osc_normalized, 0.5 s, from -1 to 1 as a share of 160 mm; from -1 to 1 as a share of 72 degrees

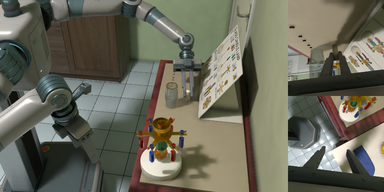R 387 -508 245, 14 15 -98, 71 -71 -1, 75. L 746 -2 52, 0 -82 -57, 100 0 0, 18. Camera 592 -1168 988, -3 78 -63, 100 2 -2

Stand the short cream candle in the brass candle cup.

[0.000, 0.000, 0.000, 0.000, 0.000, 0.000, -0.18, 0.010, -0.124, 0.344, 0.000, 0.000, 0.000, 0.80]
